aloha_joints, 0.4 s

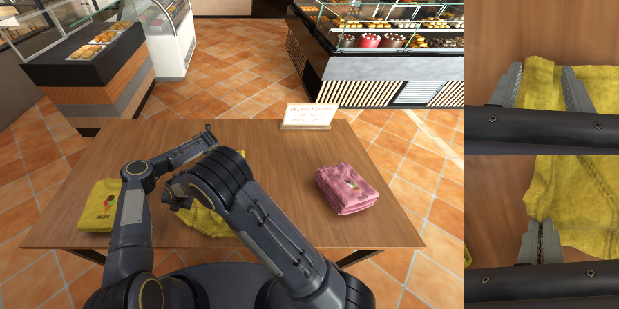R joints -57 73 -15 84 13 21 49, 406 229 863, 16 27 -95, -14 -95 -29, 3. L joints 17 90 59 54 -117 59 48, 741 131 838, 52 12 -84, 0 -99 -14, 44. Torso joints 581. Base. Head 0 49. Camera 52 2 1592, 66 0 -75, 0 -100 0
[0.291, 1.571, 1.024, 0.940, -2.043, 1.025, 0.833, 0.40, -1.004, 1.278, -0.270, 1.466, 0.229, 0.372, 0.851, 0.02, 0.581, 0.000, 0.000, 0.000, 0.000, 0.850]

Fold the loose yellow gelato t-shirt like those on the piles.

[0.298, 1.600, 1.013, 0.930, -2.075, 0.994, 0.854, 0.40, -1.003, 1.276, -0.269, 1.467, 0.228, 0.372, 0.850, 0.00, 0.580, 0.000, 0.000, 0.000, 0.002, 0.850]
